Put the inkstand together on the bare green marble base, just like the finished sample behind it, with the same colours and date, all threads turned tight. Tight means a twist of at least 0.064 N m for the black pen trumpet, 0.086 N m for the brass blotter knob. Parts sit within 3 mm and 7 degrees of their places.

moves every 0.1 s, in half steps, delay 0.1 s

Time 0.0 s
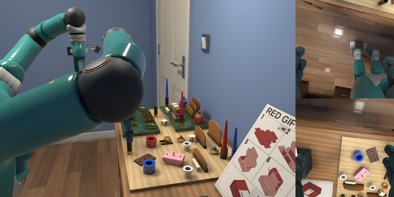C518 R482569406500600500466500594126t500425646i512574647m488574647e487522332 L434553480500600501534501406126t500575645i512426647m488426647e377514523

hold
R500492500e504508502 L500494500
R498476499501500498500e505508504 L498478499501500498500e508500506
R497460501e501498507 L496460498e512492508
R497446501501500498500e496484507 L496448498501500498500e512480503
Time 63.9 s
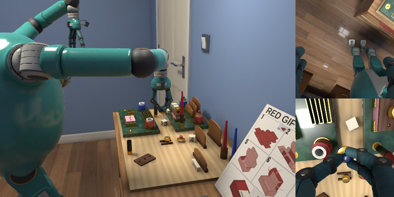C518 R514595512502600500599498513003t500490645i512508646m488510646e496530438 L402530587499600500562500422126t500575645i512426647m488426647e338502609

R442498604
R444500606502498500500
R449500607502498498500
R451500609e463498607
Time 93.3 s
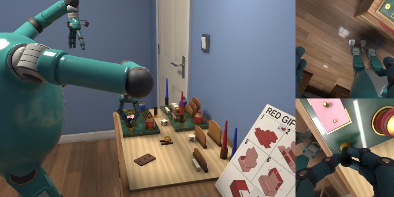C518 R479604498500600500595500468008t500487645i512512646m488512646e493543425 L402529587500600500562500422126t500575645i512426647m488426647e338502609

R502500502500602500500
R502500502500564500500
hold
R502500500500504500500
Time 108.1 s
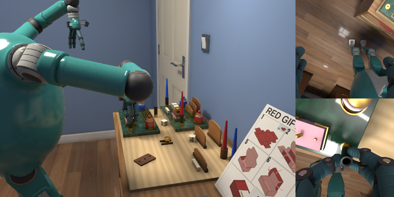C518 R479605498500600499552500415007t500488644i512512645m488511646e493546426 L402529587500600500562500422126t500575645i512426647m488426647e338502609

hold
Rt500512495i500491497m500492497
Rt500504498i500497499m500497499
R502500500502492500500t500499500i500501500m500501500
R502500500502452500500t500498500i500502500m500502500e502486498
R500500498500410500500t500497500i500503500m500503500
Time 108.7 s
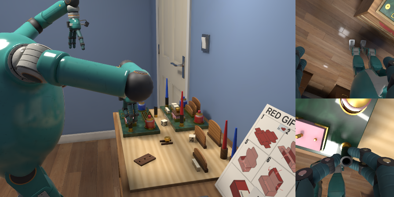C518 R479605498500600500553500415009t500486645i512513646m488512646e493546425 L402529587500600500562500422126t500575645i512426647m488426647e338502609

R500500498500392500500t500496500i500504500m500504500
R500500498500390500500m500504500
R500500498500390500500i500501500
R500500498502390500500t500498500i500501500m500503500
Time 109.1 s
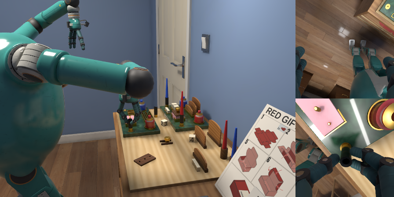C518 R479605498500600500596500473017t500482645i512517646m488516646e493543425 L402529587500600500562500422126t500575645i512426647m488426647e338502609

R500500498502390500500t500498500i500501500
R500500498500390500500i500502500e504484500
R502500498500390500500i500502501m500501501
R502500498500390500500
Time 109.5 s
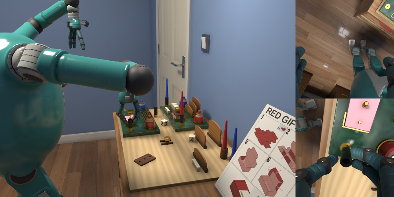C518 R479604498500600500585500553021t500480645i512518646m488518646e494540425 L402529587500600500562500422126t500575645i512426647m488426647e338502609

R502500498500390500500
R502500500500390500500m500501500
R502500500500390500500
R502500502502390500500
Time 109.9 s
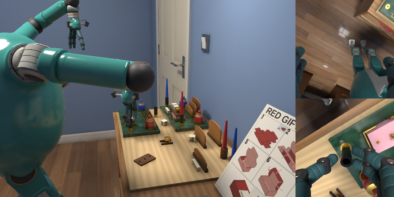C518 R479605497500600500518500598023t500480645i512520647m488519647e494539425 L402529587500600500562500422126t500575645i512426647m488426647e338502609

R502500502502390500500e502486502
R502500500500390500500
R500500500500390500500
R500500502500390500500
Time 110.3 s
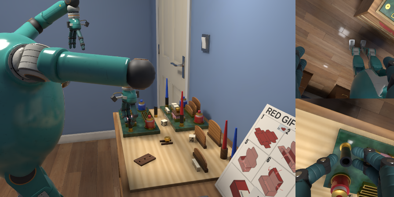C518 R480605497500600500440500580023t500480645i512520647m488520647e494536425 L402529587500600500562500422126t500575645i512426647m488426647e338503609

R500500502500390500500
R500500502502392500500
R500500502502390500500e500488502
R500500500500390500500
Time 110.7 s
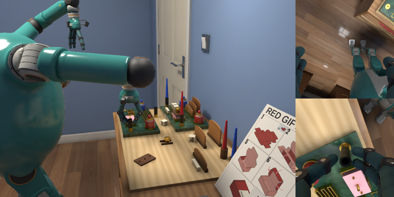C518 R480605498500600500401500510023t500480645i512520647m488520647e495535426 L402529587500600500562500422126t500575645i512426647m488426647e338502609

R500498502500392500500
R500500502500390500500
R500500502502390500500
R498500500502390500500
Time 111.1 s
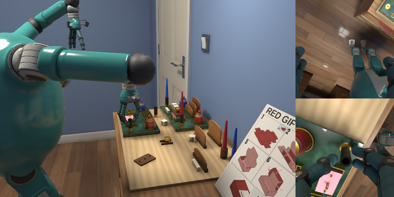C518 R480604498500600500425500434023t500480645i512520647m488520647e495533427 L402529587500600500562500422126t500575645i512426647m488426647e338502609

R498500500500392500500
R498500500500398500500e500488504
R498500500500436500500
hold
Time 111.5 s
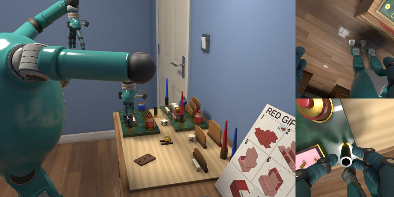C518 R480605498500600500496500400023t500480645i512520647m488520647e495532427 L402529587500600500562500422126t500575645i512426647m488426647e338502609

R500502500500496500500
hold
R500500500
Rt500503501i500495500m500496500
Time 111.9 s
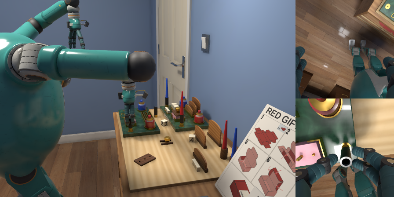C518 R480605498500600500506500400023t500480645i512520647m488520647e495531427 L402529587500600500562500422126t500575645i512426647m488426647e338502609

Rt500504501m500495500
R500500500500502500500t500504500i500494500m500495500
Rt500506500i500494500m500495500
R500500500500502500500t500506500i500495500m500495500
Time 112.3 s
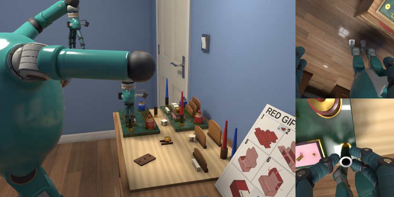C518 R480605498500600500505500400015t500483646i512515647m488516647e495531427 L402529587500600500562500422126t500575645i512426647m488426647e338502609

Rt500505498i500496498m500496498
R500500498500508500500t500514493i500489495m500489495
R500500498500544500500t500522487i500483491m500484492
R502500500500580500500t500520489i500485493m500487494
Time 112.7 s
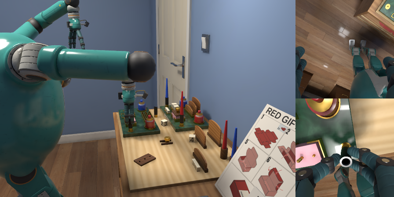C518 R480605498500600500498500400009t500486645i512512646m488512645e495532427 L402529587500600500562500422126t500575645i512426647m488426647e338502609

R502498500500598500500t500522488i500484493m500486494
R502498498500602500500t500523487i500483492m500485493
R500498498498600500500t500524487i500482492m500484493
R500498498498602500500
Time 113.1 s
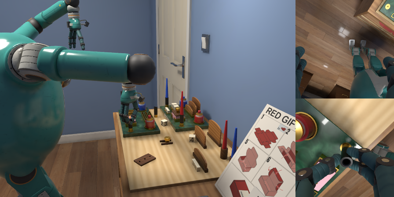C518 R480605498500600500432500426007t500487644i512511646m488511645e495533427 L402529587500600500562500422126t500575645i512426647m488426647e338502609

R500498498500602500500e500500498
R500498496500600500500
R500498498500600500500
R498498498500602500500
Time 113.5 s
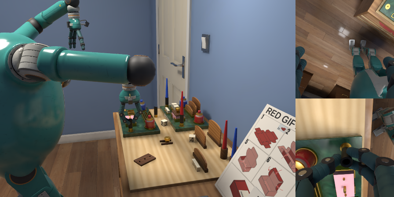C518 R480605498500600500400500493007t500487644i512511646m488511645e495534426 L402529587500600500562500422126t500575645i512426647m488426647e338502609

R498498498500602500500
R498498498498600500500
R498498498498602500500
R498498500500602500500e500502498
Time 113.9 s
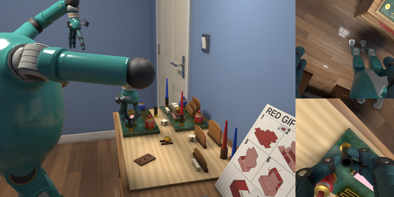C518 R480605497500600500423500564007t500487644i512511646m488511645e494536425 L402529587500600500562500422126t500575645i512426647m488426647e338502609

R498498500500600500500
R498498500500600500500
R498498500500602500500
R498498500500602500500
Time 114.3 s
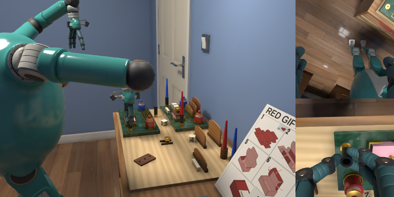C518 R480605497500600500489500599007t500487644i512511646m488511645e494537425 L402529587500600500562500422126t500575645i512426647m488426647e338502609

R498498502500602500500
R498498502500594500500e500502502
R500498500500558500500
R502498500500522500500t500522488i500486493
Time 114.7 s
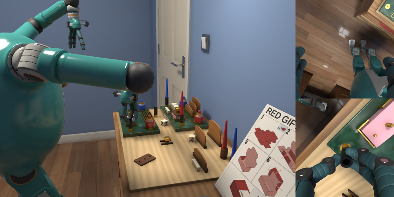C518 R479605497500600500556500583006t500488644i512509645m488512646e494539425 L402529587500600500562500422126t500575645i512426647m488426647e338502609

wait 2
Rt500517492i500489495m500488495
Rt500506498i500496499m500496499
Rt500499500i500501500m500501500
Rt500498500i500502500m500502500
Rt500497500i500503500m500503500
Rt500497500i500504500m500504500
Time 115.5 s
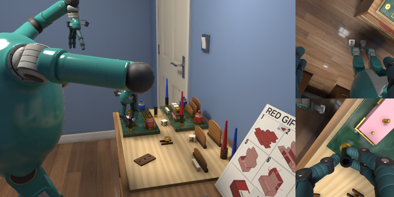C518 R479605498500600500559499581011t500485645i512512646m488514646e494539425 L402529587500600500562500422126t500575645i512426647m488426647e338502609

Rt500495500i500507500m500505500
Ri500508500
Ri500506500
R498500500i500503500
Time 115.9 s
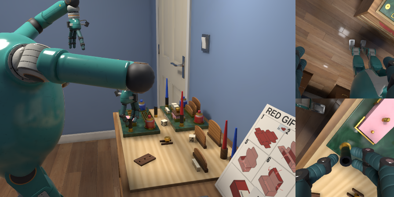C518 R479605497500600500559500580021t500480645i512519646m488519646e494539425 L402529587500600500562500422126t500575645i512426647m488426647e338502609

hold
Ri500499500
R500498500
R500492500
R500482500
